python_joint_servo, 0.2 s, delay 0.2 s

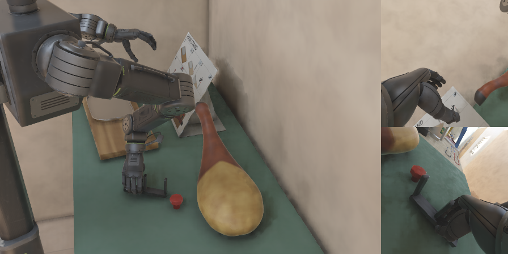R joints 64 -1 -130 80 92 -78 -143, 274 -47 21, 0 0 -100, -63 -78 0, 18, tips 15 25 104, 17 56 105, 3 54 104, -11 56 102, -23 53 92. L joints 16 80 -35 132 25 -16 48, 466 202 350, 46 -34 -82, -67 48 -57, 66, tips 13 0 105, 18 -78 105, 3 -78 105, -10 -79 102, -24 -80 90. Torso joints 886. Base. Camera -203 -1006 909, 49 69 -53, 81 -58 -1
right.servo_j([1.111, -0.021, -2.269, 1.395, 1.599, -1.365, -2.501])
right.gripper.move(0.018)
right.move_thumb(0.015, 0.025, 0.104)
right.move_index(0.017, 0.056, 0.105)
right.move_middle(0.003, 0.054, 0.104)
right.move_ring(-0.011, 0.056, 0.102)
right.move_little(-0.023, 0.053, 0.092)
left.servo_j([0.275, 1.404, -0.609, 2.303, 0.437, -0.271, 0.843])
left.gripper.move(0.066)
left.move_thumb(0.013, 0.000, 0.105)
left.move_index(0.018, -0.078, 0.105)
left.move_middle(0.003, -0.078, 0.105)
left.move_ring(-0.010, -0.079, 0.102)
left.move_little(-0.024, -0.080, 0.090)
torso.move(0.886)
base.move(0.000, 0.000, 0.000)

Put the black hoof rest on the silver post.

right.servo_j([1.211, 0.008, -2.224, 1.493, 1.728, -1.350, -2.368])
right.gripper.move(0.003)
right.move_thumb(0.012, 0.051, 0.092)
right.move_index(0.017, 0.039, 0.099)
right.move_middle(0.004, 0.047, 0.101)
right.move_ring(-0.011, 0.052, 0.101)
left.servo_j([0.276, 1.406, -0.609, 2.303, 0.439, -0.271, 0.843])
left.move_middle(0.003, -0.079, 0.105)
left.move_little(-0.024, -0.080, 0.089)
